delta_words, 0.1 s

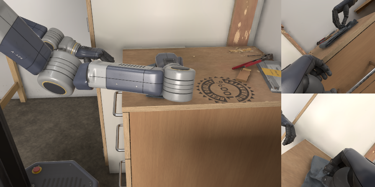R 62 346 660, -1 80 60, -2 -60 80, 0, tips 15 39 124, 22 52 126, 3 49 126, -13 47 122, -28 49 109. L -139 421 827, 47 88 -7, -87 48 12, 30, tips 15 -24 124, 21 -70 125, 4 -69 125, -13 -70 122, -27 -72 109. Base. Camera 561, 0 53 85, 100 0 0

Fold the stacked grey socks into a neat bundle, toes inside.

R right 1 up 1 near 1t501507496i499503499m501511500r499518502l497515503 L right 0 open 1t500500500i500500500m500500500r500500500l500500500 B500500500
